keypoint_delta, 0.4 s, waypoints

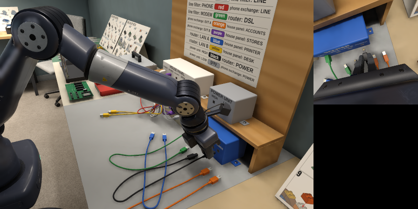R 155 433 499, 38 91 19, 44 0 -90, 13. Base. Camera 486, 0 48 88, 100 -1 0

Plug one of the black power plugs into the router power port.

R509500504506499489495499512
